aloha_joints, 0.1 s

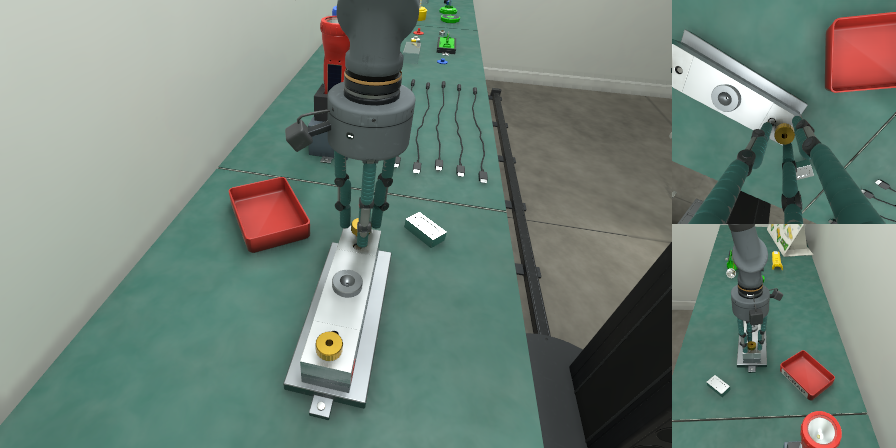R joints -25 13 54 114 -2 15 112, 529 137 86, -1 0 -100, 96 -27 -1, 38. Torso joints 863. Camera 472 563 462, 16 -73 -66, -97 -24 2
[-0.440, 0.234, 0.938, 1.990, -0.039, 0.253, 1.962, 0.30, 0.863]

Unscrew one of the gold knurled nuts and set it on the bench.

[-0.481, 0.285, 0.941, 1.980, -0.077, 0.265, 2.207, 0.16, 0.863]
